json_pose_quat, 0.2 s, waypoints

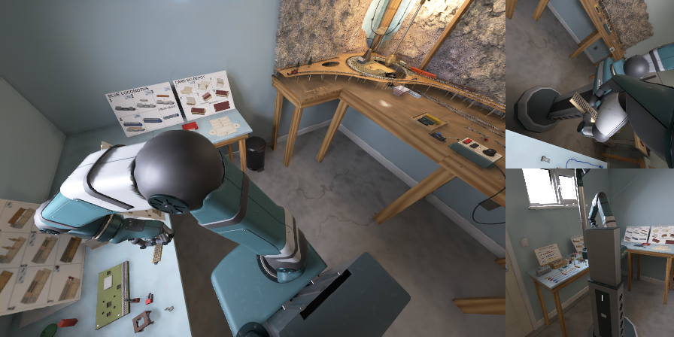R 274 290 313, -22 8 -97, -33 -95 0, 9, tips 17 29 107, 18 62 108, 7 44 67. Base. Camera 3 132 858, 53 -34 -78, -54 -84 0
{"arm": {"position": [0.274, 0.290, 0.313], "rotation": [0.019, -0.979, 0.164, 0.116], "gripper": 0.009, "thumb": [0.017, 0.029, 0.107], "index": [0.018, 0.062, 0.108], "middle": [0.007, 0.044, 0.067]}, "base": [0.000, 0.000, 0.000]}

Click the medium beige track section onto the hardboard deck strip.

{"arm": {"position": [0.274, 0.289, 0.314], "gripper": 0.006, "thumb": [0.017, 0.030, 0.105], "index": [0.018, 0.058, 0.106]}, "base": [0.113, 0.003, 0.049]}
